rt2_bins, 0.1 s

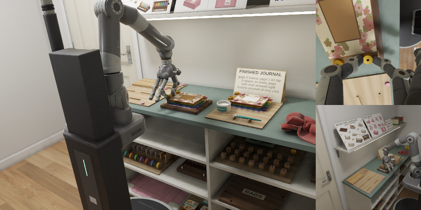R 471 -5 899, 0 0 -100, -97 25 0, 21, tips 0 -24 176, 30 111 167, 0 20 178, -30 109 169. Base. Camera -722 -909 1435, 71 60 -37, 61 -79 -11

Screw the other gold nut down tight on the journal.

0 128 128 128 128 128 125 245 128 128 128 128 128 128 128 128 128 128 128 128 128 128 128
